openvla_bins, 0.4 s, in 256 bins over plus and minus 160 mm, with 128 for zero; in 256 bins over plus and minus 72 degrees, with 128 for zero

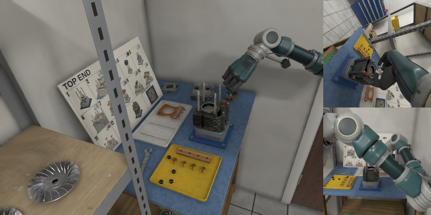R 250 -57 839, -39 67 63, -52 41 -75, 14, tips 17 26 106, 17 67 107, 6 43 74, -10 40 66, -21 39 60. Base. Camera 1443, -10 -82 -57

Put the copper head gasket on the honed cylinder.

87 80 135 126 161 138 40 128 128 128 128 128 128 128 128 128 128 128 128 128 128 128 128 128 128
